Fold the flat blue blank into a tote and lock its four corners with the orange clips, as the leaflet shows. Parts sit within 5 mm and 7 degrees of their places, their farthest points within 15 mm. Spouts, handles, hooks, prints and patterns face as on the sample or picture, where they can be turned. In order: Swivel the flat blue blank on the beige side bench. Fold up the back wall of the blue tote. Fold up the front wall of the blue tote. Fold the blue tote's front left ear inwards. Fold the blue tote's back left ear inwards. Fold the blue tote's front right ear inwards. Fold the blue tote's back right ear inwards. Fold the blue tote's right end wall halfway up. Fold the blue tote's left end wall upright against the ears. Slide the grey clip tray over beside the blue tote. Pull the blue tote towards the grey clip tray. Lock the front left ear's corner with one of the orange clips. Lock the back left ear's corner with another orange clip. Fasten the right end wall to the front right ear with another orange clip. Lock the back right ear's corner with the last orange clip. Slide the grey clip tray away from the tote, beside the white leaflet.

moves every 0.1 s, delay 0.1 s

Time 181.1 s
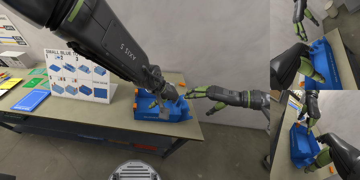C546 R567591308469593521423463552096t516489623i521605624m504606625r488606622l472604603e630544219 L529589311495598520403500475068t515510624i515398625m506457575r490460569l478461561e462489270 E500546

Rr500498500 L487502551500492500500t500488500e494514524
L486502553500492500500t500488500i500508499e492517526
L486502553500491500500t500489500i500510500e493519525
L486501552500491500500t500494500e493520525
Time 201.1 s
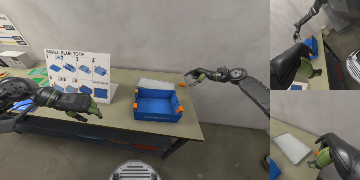C546 R586605369441580513493480598045t515506624i515589626m506544575r490540566l479539559e622574265 L455589292526597502404526491034t515487624i515419625m507456574r490460566l479461560e365552240 E500546

R505504513496516507500t500503500i500496500l500500501
R505503513496516507500t500509500i500488500m500500499l500500499
R506503513496516507500t500496500i500499500m500500501l500500501
R505503512497516508500m500500501
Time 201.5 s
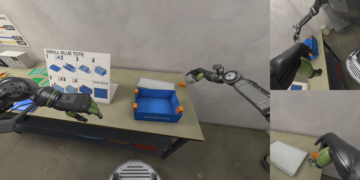C546 R589607376437575523519486597035t515513624i515582625m506544574r490540566l479539559e622574266 L455589292526597502404526491034t515487624i515419625m507456574r490460566l479461560e365552240 E500546

R505505512496516508500r500500501
R504506511496516507500t500498500
R504508510497514506500
R503512508498511506500
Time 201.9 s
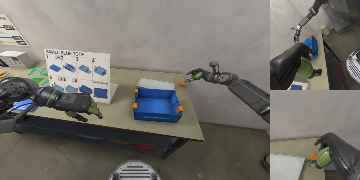C546 R591609382436569534543495590038t515510624i515583626m506544575r490540566l479539560e621574268 L455589292526597502404526491034t515487624i515419625m507456574r490460566l479461560e365552240 E500546

R502519505498507503500e496503505
R501524502499503501500
R501515501
R501505499
